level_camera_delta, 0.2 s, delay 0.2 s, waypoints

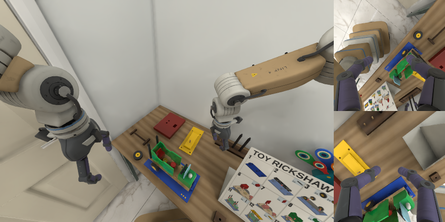R 241 455 296, 22 97 5, 23 0 -97, 33, tips 0 -25 146, 0 25 147. L -182 317 145, 1 100 1, -4 0 100, 65, tips 0 42 146, 0 -40 147. Base. Head -7 41. Camera 1412, 0 66 75, 100 0 0

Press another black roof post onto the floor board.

R569508532500500500501i500500500 L499500500500500500499t500500500i500500500 B500500500 E495501
